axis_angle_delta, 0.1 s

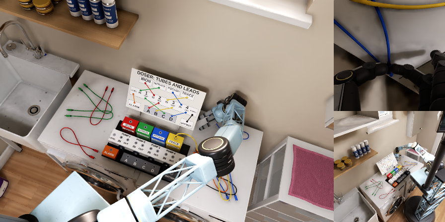R 930 23 27, -2 26 -97, -90 41 13, 4, tips 0 -15 158, 30 98 176, 0 12 161, -30 103 174. Base. Camera 169 -161 1401, 39 28 -88, 64 -76 5

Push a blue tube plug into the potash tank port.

position: 0.2 -0.4 2.7; gripper: 0.0; thumb: 0.0 1.5 -1.0; index: 0.0 0.0 0.0; middle: 0.0 -2.4 -1.6; ring: 0.0 0.5 -0.4
base: 0.0 0.0 0.0
